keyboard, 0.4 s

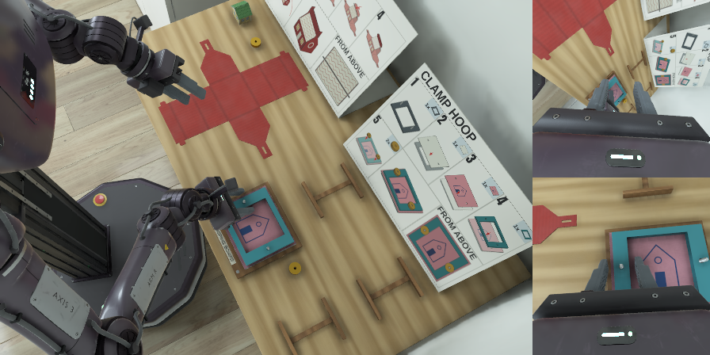R -29 1097 350, 57 77 29, 45 0 -89, 42. L -134 886 511, 65 76 -8, 75 -65 -11, 39. Base. Camera 1134, 2 94 35, 100 -2 0

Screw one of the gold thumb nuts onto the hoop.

R> a4 r12 s1
